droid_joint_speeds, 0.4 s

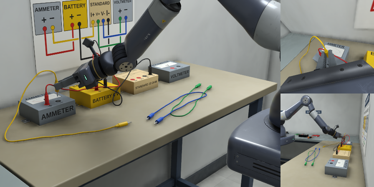R joints -7 64 75 126 33 36, 734 180 104, 73 54 -42, 59 -81 0, 10. Torso joints 528. Camera -202 862 472, 63 -71 -33, -75 -66 1

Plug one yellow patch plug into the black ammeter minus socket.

[0.00, 0.07, -0.02, 0.06, 0.03, -0.07, 1.00, 0.000]
